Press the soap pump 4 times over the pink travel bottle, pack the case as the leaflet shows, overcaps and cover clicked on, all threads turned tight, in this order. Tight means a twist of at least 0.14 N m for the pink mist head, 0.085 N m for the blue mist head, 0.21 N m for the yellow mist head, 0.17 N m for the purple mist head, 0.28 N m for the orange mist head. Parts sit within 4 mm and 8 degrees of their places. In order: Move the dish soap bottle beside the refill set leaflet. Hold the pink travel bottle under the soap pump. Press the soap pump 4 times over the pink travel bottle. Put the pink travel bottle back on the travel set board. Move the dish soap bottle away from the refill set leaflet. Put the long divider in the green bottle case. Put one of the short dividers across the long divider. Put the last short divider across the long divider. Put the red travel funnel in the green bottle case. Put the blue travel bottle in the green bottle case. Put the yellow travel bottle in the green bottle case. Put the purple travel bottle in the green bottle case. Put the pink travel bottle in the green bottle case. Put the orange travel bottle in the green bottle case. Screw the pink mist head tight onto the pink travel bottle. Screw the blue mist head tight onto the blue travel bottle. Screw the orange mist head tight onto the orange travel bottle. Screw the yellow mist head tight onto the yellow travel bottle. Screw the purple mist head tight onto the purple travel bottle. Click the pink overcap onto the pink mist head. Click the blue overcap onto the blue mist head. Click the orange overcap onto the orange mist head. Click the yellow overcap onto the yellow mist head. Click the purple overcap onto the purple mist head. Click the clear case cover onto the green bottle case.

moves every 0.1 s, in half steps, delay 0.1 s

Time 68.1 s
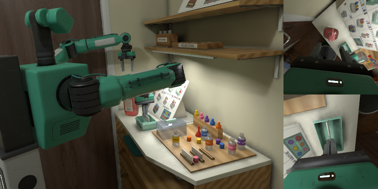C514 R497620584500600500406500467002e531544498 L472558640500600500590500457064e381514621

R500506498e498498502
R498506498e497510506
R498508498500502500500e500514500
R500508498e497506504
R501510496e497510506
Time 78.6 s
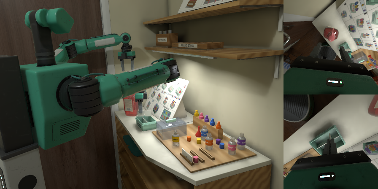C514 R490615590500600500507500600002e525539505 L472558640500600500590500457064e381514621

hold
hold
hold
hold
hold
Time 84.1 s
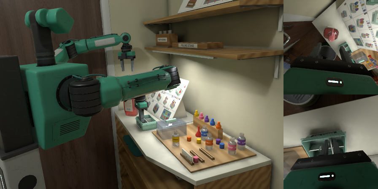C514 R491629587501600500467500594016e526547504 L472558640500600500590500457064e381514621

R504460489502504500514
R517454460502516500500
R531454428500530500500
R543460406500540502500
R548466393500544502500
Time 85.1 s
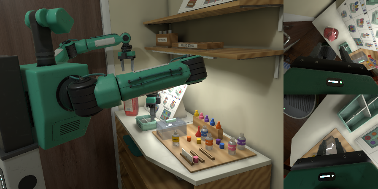C514 R511611544500600501529500596030e546533460 L472558640500600500590500457064e381514621

R551494385498542500500e516500379
R549498387500546502500e508506375
R549504387500552502500e498508376
R551508387498554500500
R550510389498552500500
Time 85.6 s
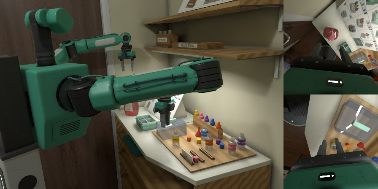C514 R525611513500600501569500573030e547535424 L472558640500600500590500457064e381514621

R548512389498550500500
R546514390498548500500
R542514404498542500500e466520406
R534514423498532500500
R524510445500522500500
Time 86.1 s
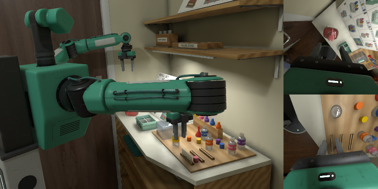C514 R538615486499600501592500539030e538541394 L472558639500600500590500457064e381514621

R514506466500514500500
R505500485498508500500
hold
hold
R498498500
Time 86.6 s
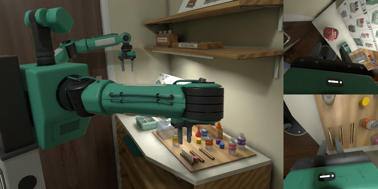C514 R540616482499600500595501532030e536543390 L472558640500600500590500457064e381514621

hold
hold
hold
hold
hold
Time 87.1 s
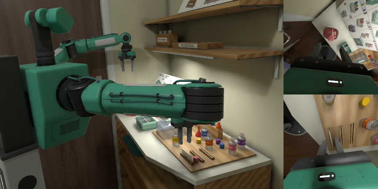C514 R540616482499600500595501532030e536543390 L472558640500600500590500457064e381514621

R496498501
R495498503
hold
hold
hold
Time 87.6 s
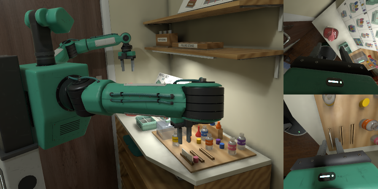C514 R540616482499600500595501532030e536543390 L472558640500600500590500457064e381514621

R499514496500498498500
R499530494
R497540495
R498540500
R498532500
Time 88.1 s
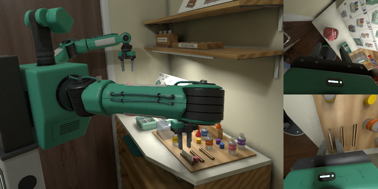C514 R540624482500600500594500533030e537545391 L472558640500600500590500457064e381514621

R498522498
R498510500
R496502499
hold
R498498500500500500470
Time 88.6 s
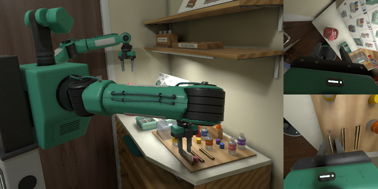C514 R540628482500600500594500533030e537545392 L472558640500600500590500457064e381514621

hold
hold
hold
hold
hold
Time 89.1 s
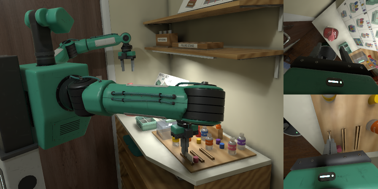C514 R540628482500600500594500533002e537545392 L472558640500600500590500457064e381514621

R498480500
R495462503500498498500
R479454527500490498500e512480524
R460456554500480500500
R445462578500472500500
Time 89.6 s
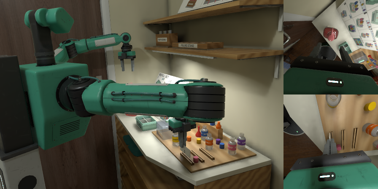C514 R536619487501600500592499540002e539542396 L472558639500600500590500457064e381514621

R433470592500468500500
R430472595500466500500e536470618
R430472595500466500500e529468623
R430472595500466500500e520470628
R432474595500464500500
